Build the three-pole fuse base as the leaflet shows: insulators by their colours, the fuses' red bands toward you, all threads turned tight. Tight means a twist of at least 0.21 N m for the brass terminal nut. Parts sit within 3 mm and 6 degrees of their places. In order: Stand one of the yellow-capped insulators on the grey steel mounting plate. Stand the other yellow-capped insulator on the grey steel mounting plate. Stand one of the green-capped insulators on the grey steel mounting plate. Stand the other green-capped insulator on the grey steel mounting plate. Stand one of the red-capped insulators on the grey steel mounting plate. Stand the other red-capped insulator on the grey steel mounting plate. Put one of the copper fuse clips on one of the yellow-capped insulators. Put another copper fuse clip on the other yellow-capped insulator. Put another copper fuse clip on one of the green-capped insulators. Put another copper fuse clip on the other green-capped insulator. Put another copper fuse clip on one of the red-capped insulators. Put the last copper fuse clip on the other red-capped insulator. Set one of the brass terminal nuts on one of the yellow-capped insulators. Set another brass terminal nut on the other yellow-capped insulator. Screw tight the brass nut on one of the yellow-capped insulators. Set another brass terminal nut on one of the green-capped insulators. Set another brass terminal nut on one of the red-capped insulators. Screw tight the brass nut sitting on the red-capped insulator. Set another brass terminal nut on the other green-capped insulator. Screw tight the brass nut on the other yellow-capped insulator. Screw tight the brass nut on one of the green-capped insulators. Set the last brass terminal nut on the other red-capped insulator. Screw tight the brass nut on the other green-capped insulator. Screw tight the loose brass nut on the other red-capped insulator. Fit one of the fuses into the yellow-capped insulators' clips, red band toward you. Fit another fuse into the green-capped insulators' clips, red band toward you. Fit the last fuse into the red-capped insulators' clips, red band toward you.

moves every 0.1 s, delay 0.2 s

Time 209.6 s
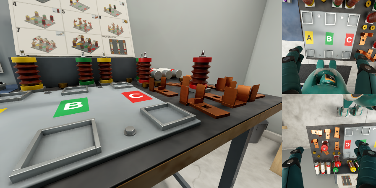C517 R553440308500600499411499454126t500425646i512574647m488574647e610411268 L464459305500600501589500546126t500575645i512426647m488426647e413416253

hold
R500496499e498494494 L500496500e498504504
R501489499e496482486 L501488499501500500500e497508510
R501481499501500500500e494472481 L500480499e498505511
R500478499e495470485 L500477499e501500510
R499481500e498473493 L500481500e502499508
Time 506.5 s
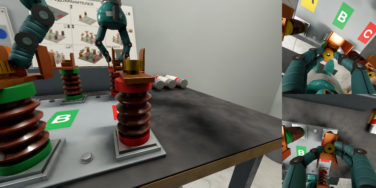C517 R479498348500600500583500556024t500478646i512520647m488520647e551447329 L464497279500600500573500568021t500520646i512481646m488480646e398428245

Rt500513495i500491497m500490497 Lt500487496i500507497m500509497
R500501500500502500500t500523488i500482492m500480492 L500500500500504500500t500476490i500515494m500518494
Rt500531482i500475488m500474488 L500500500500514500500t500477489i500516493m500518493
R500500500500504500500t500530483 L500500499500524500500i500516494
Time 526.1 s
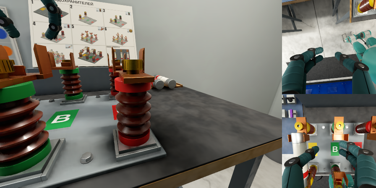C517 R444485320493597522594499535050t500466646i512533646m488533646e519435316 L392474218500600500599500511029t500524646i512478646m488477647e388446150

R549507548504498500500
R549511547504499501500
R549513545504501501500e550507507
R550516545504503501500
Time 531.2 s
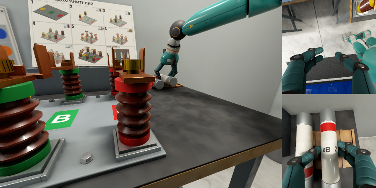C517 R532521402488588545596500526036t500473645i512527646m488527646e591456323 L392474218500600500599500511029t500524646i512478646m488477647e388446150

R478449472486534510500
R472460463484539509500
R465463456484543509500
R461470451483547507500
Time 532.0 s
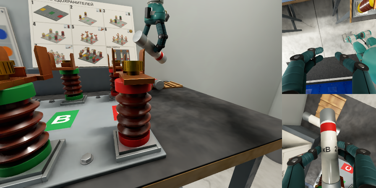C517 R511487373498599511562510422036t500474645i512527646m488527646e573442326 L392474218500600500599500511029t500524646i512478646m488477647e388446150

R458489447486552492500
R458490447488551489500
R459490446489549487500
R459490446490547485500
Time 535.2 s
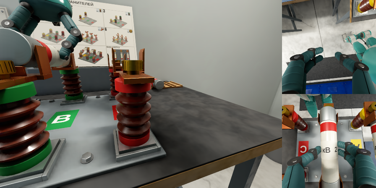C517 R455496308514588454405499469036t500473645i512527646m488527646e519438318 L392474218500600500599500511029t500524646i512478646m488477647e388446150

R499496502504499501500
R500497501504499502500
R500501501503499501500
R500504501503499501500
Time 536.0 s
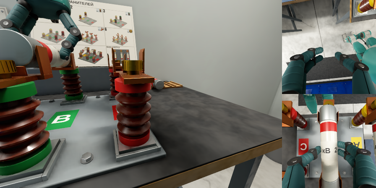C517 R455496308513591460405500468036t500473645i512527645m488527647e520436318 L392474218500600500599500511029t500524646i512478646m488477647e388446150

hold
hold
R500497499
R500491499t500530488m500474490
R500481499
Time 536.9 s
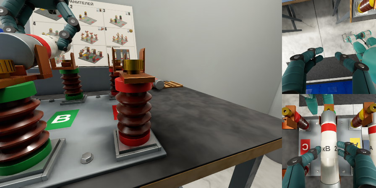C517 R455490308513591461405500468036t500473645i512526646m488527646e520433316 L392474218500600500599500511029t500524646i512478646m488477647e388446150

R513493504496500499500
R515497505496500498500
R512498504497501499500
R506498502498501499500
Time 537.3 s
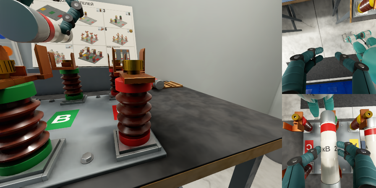C517 R458484309514590458405499468036t500473645i512526646m488527646e523432317 L392474218500600500599500511029t500524646i512478646m488477647e388446150

hold
R500499500
hold
hold
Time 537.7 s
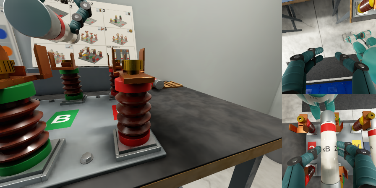C517 R461484310515588455405500469036t500473645i512526646m488527646e525432318 L392474218500600500599500511029t500524646i512478646m488477647e388446150

hold
R491501498499500500500
R483504496498499500500
R484507496498499499500
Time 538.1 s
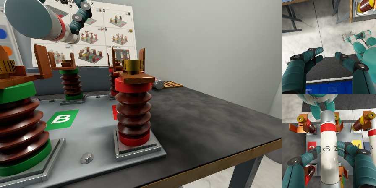C517 R461484310515588455405500469036t500473645i512526646m488527646e525432318 L392474218500600500599500511029t500524646i512478646m488477647e388446150

R489509498
R495515499
R499519500502500501500
R500517500
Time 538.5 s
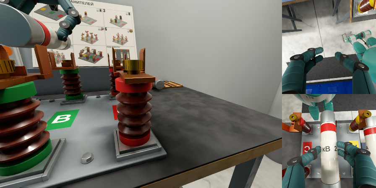C517 R455488308516587453405500468036t500473645i512526646m488527646e518436316 L392474218500600500599500511029t500524646i512478646m488477647e388446150

R500511500
R501506499500500500500t500531487i500477493
R502503497
R501505498498500499500
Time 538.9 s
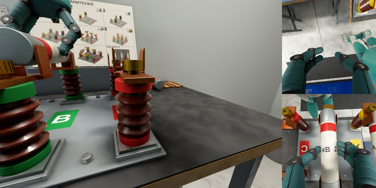C517 R455494308515587454405500468036t500473645i512526645m488527646e518438317 L392474218500600500599500511029t500524646i512478646m488477647e388446150

R501508499496499498500
R500507500495499498500
R500506501496500499500
R500506501
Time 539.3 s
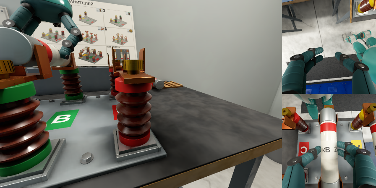C517 R455496308516585450405500469036t500473645i512526645m488527646e518440318 L392474218500600500599500511029t500524646i512478646m488477647e388446150

hold
hold
hold
R500503501t500524491i500483495m500480493
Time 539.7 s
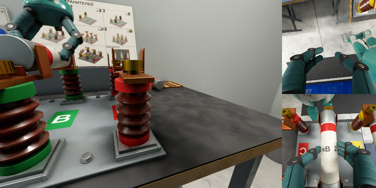C517 R455497308516584448405499469036t500473645i512526645m488527646e517442318 L392474218500600500599500511029t500524646i512478646m488477647e388446150

Rt500508498i500494499m500493498
Rt500499500i500501500m500501500
R500500500500499499500t500498500i500502500m500502500
R500491500t500497500i500503500m500503500
R501480501501499500500t500500499i500501500m500501500
R505471506502494504500t500497500i500503500m500503500
R512469514502487509500t500497500i500503500m500503500
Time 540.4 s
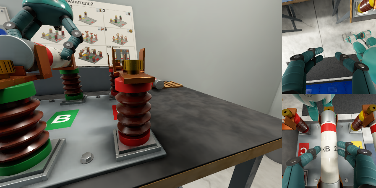C517 R455495308517583448405500468042t500470645i512528646m488529646e516442317 L392474218500600500599500511029t500524646i512478646m488477647e388446150

R523476530504477514500
R533486545506468519500i500503501
R539495553508460521500t500499500
R541501554510454521500e543496513
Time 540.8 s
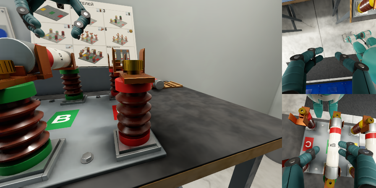C517 R460484316516588455414490450047t500467645i512531646m488532646e522436318 L392474218500600500599500511029t500524646i512478646m488477647e388446150

R540503552511451519500e543496510
R538503551512450516500e542502509
R538503551513449513500e540503507
R538503550514448509500e540504504
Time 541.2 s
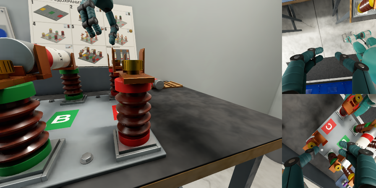C517 R477483339509597476468480407049t500467645i512533647m488532646e540434324 L392474218500600500599500511029t500524646i512478646m488477647e388446150

R537505549515448506500
R536508549516448503500
R537512549517448500500
R538518549518448497500
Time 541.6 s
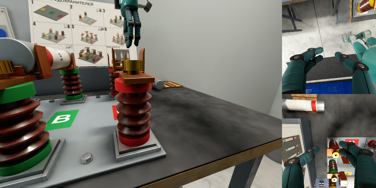C517 R493485362501600502545501411049t500466645i512533647m488532646e558436326 L392474218500600500599500511029t500524646i512478646m488477647e388446150

R536527547519450493500
R532536543519454491500e532515496
R524544533517460490500
R517547523516466490500
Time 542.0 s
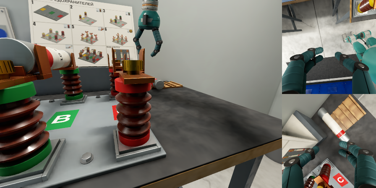C517 R509493384494596527594515469049t500466645i512533647m488532646e574443326 L392474218500600500599500511029t500524646i512478646m488477647e388446150

R509540512512476492500
R504529504507486495500
R500515501503493498500
hold
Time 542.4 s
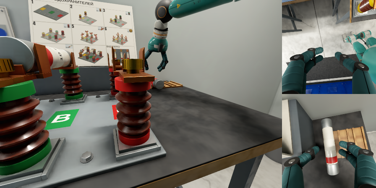C517 R517511395488589544598502521049t500466645i512533647m488532646e583449325 L392473218500600500599500511029t500524646i512478646m488477647e388446150

hold
R500500500
R500502500
R500512499
R500522498
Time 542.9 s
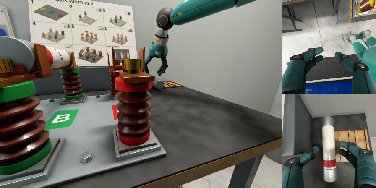C517 R517515396487588545596500527049t500466645i512533647m488532646e584451325 L392473218500600500599500511029t500524646i512478646m488477647e388446151

R500524498
R500519499t500504500i500496500m500496500
R500512500i500495500m500495500
R500505500t500504500i500495500
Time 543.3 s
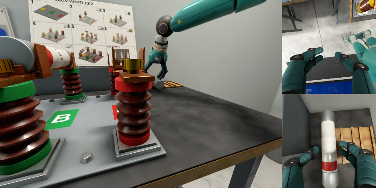C517 R517522395487588545596500527049t500466645i512533647m488532646e583454326 L392473218500600500599500511029t500524646i512478646m488477647e388446151

Rt500504500i500495500m500495500
R500500500t500499500i500495500m500499500
Rt500499500i500495500m500501500
Rt500506499i500496499m500496499
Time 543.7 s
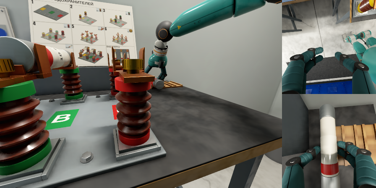C517 R517526395487588545596500527041t500470645i512528647m488528646e583455326 L392473218500600500599500511029t500524646i512478646m488477647e388446151

Rt500520494i500488496m500486496
Rt500531488i500479493m500477493
R500498500t500532486i500476491m500476492
R500491500i500475491m500475492
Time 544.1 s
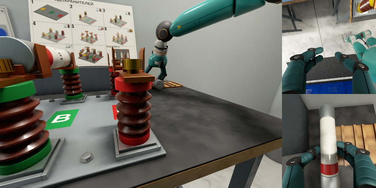C517 R517526395487588545596500527038t500472645i512526646m488527646e583455326 L392473218500600500599500511029t500524646i512478646m488477647e388446151

R500481499t500531487
R499470493500501500500
R498464485500503501500e506482494
R496458472500504503500
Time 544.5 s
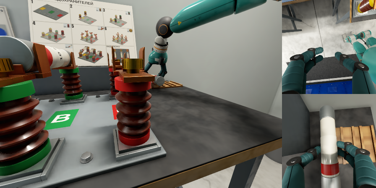C517 R517521394487588545596500527036t500473644i512526646m488527646e584454325 L392473218500600500599500511029t500524646i512478646m488477647e388446150

R495457461500505503500
R493462454500505502500
R491465452500504502500
R489470451
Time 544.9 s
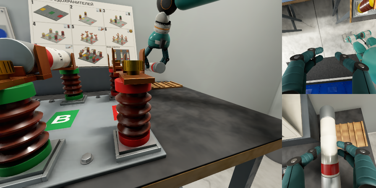C517 R516505381487588545598503521036t500473644i512526646m488527646e589447322 L392474218500600500599500511029t500524646i512478646m488477647e388446150

R487474449500499500500
R485477446500497499500e498485496
R484479443500496499500
R483482440500496499500
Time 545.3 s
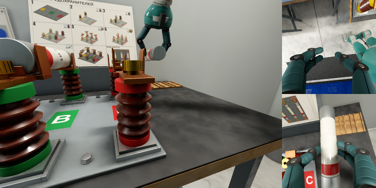C517 R511492359487588546598504520036t500473644i512526646m488527646e592441318 L392474218500600500599500511029t500524646i512478646m488477647e388446150

R483484440500496498500
R483486441501496498500
R484489445501496498500e474481503
R488493458500497499500
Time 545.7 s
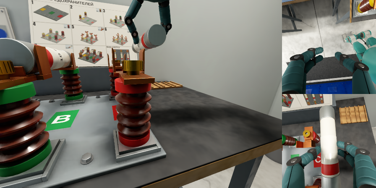C517 R504485334487588545597502525036t500473644i512526646m488527646e587435318 L392474218500600500599500511029t500524646i512478646m488477647e388446150

R493495472500498499500
R497498487
R499499496
hold
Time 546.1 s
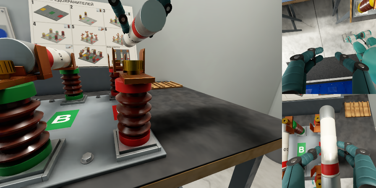C517 R500483318486588546596500529036t500473644i512526646m488527646e578429319 L392474218500600500599500511029t500524646i512478646m488477647e388446150

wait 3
R499499499
hold
hold
R500498500
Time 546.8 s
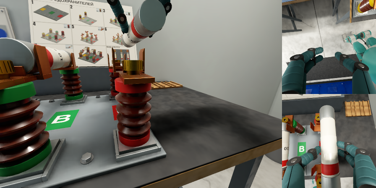C517 R500483317486588545596500529036t500473644i512526646m488527646e576429320 L392474218500600500599500511029t500524646i512478646m488477647e388446150

hold
R498499499
R488502495502499501500
R477506492504498502500
R478510493505499502500
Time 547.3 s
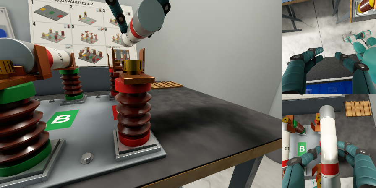C517 R499483317486588546596500529036t500473644i512526646m488527646e576429320 L392474218500600500599500511029t500524646i512478646m488477647e388446150

R484513495504499502500
R493518497503499502500
R499520498503500501500
R500517499e493506504
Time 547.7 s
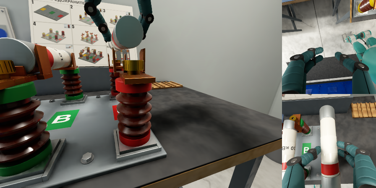C517 R491489315483585550595500531036t500473644i512526646m488527646e565429322 L392474218500600500599500511029t500524646i512478646m488477647e388446150

R500512499e496503502
R501506498e498501500
R501501496
R500500497498500500500
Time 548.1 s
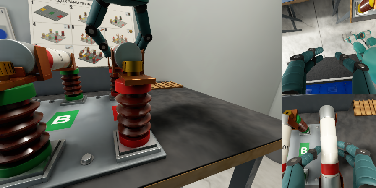C517 R491496314483584552595500531036t500473644i512526646m488527646e562433324 L392474218500600500599500511029t500524646i512478646m488477647e388446150

R500501499496500499500
R499503502496500499500
R499504503496499499500
hold
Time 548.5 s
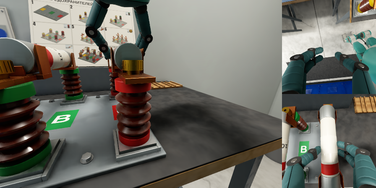C517 R491497314484586549595500531036t500473644i512526646m488527646e562433324 L392474218500600500599500511029t500524646i512478646m488477647e388446150

hold
hold
R500501500500500499500t500516495i500487496m500486496
R500500500t500499500i500499500m500499500
Rt500499500i500501500m500501500
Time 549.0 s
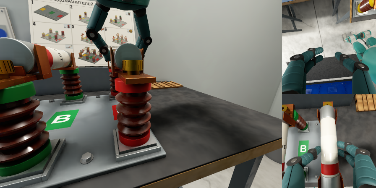C517 R491498315484587546595501531036t500473644i512526646m488527646e563434325 L392474218500600500599500511029t500524646i512478646m488477647e388446150

R500498500t500498500i500503500m500503500
R500489500t500497500i500504500m500504500
R501477499t500501500i500501500m500501500
R503460492t500492500i500509500m500508500
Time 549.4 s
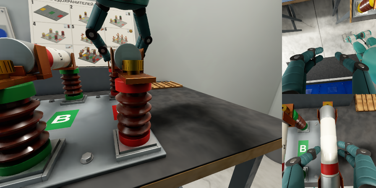C517 R491497315485587546595500531041t500470645i512528647m488529646e563434325 L392474218500600500599500511029t500524646i512478646m488477647e388446150

R505447484t500485500i500515500m500514500e507471485
R508443474t500485501i500515500m500514500e505467481
R510448467e502469481
R509461471
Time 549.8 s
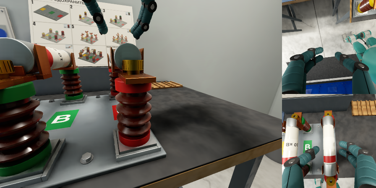C517 R492481311485587547595500531055t500464645i512536647m488536647e565426320 L392474218500600500599500511029t500524646i512478646m488477647e388446150

R506476481t500498500
R503489491499500500500
hold
hold
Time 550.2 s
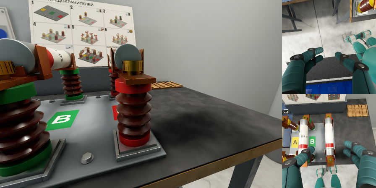C517 R495464300485587547595500531074t500454646i512545647m488545646e566415314 L392474218500600500599500511029t500524646i512478646m488477647e388446150

hold
hold
hold
hold
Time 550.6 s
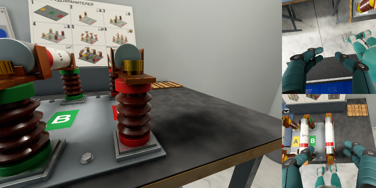C517 R496463299484587546595500531074t500453646i512545647m488545646e566415314 L392474218500600500599500511029t500524646i512478646m488477647e388446150

hold
hold
hold
hold
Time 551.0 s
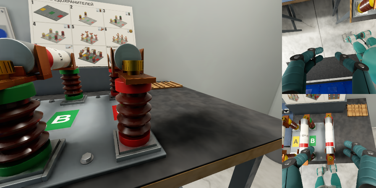C517 R496463299484587546595500531075t500453646i512545647m488545646e566415314 L392474218500600500599500511029t500524646i512478646m488477647e388446150

hold
hold
hold
hold
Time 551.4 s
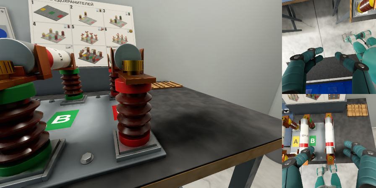C517 R496463299484587546595500531075t500453646i512545647m488545646e566415314 L392474218500600500599500511029t500524646i512478646m488477647e388446150

done
